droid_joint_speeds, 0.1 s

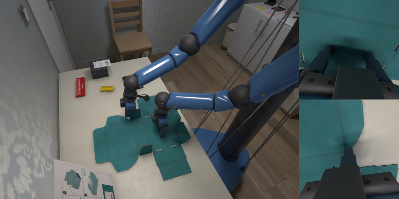R joints -11 36 38 -1 -65 10, 641 -110 51, 16 1 -99, 3 -100 0, 0. L joints -28 20 58 0 -78 30, 486 -5 15, 0 0 -100, 3 -100 0, 84. Torso joints 801. Base. Camera 686 506 825, -18 -66 -73, -97 25 1

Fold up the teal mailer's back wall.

[-0.03, -0.48, 1.01, -0.04, -0.38, 0.03, 1.00, 0.00, 0.00, 0.00, 0.00, 0.00, 0.00, 0.10, 0.000, 0.000, 0.000, 0.00]
